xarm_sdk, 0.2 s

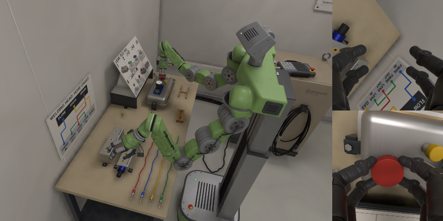R 573 -515 121, 0 0 -100, -19 98 0, 30, tips 19 -23 146, 18 23 146, -18 23 146, -18 -24 146. L 561 394 251, 60 24 -76, 51 62 60, 64, tips 18 40 147, 18 -40 147, -18 -39 146, -18 39 146. Base. Camera 236 1013 1136, 14 -74 -66, -97 -24 7
right.set_servo_cartesian([572.7, -515.3, 120.7, 179.9, -0.1, -169.3])
right.set_gripper_position(204)
right.move_thumb(19.0, -23.1, 146.0)
right.move_index(18.4, 23.1, 146.1)
right.move_middle(-18.4, 23.2, 146.0)
right.move_ring(-18.4, -23.8, 145.8)
left.set_servo_cartesian([561.3, 393.8, 251.1, 142.0, 14.3, 129.9])
left.set_gripper_position(432)
left.move_thumb(18.4, 40.2, 146.5)
left.move_index(18.4, -39.9, 146.6)
left.move_middle(-18.4, -39.3, 146.2)
left.move_ring(-18.4, 39.5, 146.2)
base.move(0.0, 0.0, 0.0)

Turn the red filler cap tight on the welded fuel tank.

right.set_servo_cartesian([573.1, -516.3, 121.6, 179.9, -0.2, -196.8])
right.set_gripper_position(103)
right.move_thumb(18.6, -8.1, 140.9)
right.move_index(18.4, 1.2, 138.1)
right.move_middle(-18.4, 1.5, 138.1)
right.move_ring(-18.4, -2.7, 138.8)
left.set_servo_cartesian([561.2, 393.8, 251.2, 142.0, 14.3, 129.9])
left.set_gripper_position(433)
left.move_thumb(18.4, 40.3, 146.5)
left.move_index(18.4, -40.2, 146.6)
left.move_middle(-18.4, -38.9, 146.3)
left.move_ring(-18.4, 39.8, 146.2)
base.move(0.0, 0.1, 0.0)
